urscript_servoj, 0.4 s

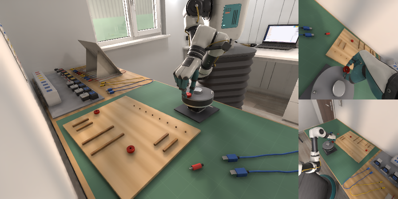R joints 19 -2 118 -30 -107 34, 438 -301 105, 1 1 -100, 63 -77 0, 10, tips 15 29 124, 15 63 126, 7 44 63, -10 42 56, -22 42 51. Torso joints 353. Base. Camera 975 -434 387, -88 -3 -48, 1 100 -9
servoj([0.3356, -0.0293, 2.0615, -0.5314, -1.8675, 0.6011])
rq_move(228)
set_thumb([0.015, 0.029, 0.124])
set_index([0.015, 0.063, 0.126])
set_middle([0.007, 0.044, 0.063])
set_ring([-0.010, 0.042, 0.056])
set_little([-0.022, 0.042, 0.051])
set_torso([0.353])
set_base([0.000, 0.000, 0.0000])

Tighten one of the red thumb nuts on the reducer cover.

servoj([0.4271, -0.1063, 1.8735, -0.8035, -1.9592, 0.9129])
rq_move(255)
set_thumb([0.017, 0.042, 0.121])
set_index([0.017, 0.050, 0.122])
set_middle([0.007, 0.045, 0.062])
set_ring([-0.010, 0.043, 0.056])
set_little([-0.021, 0.041, 0.052])
set_base([0.000, 0.000, 0.0002])
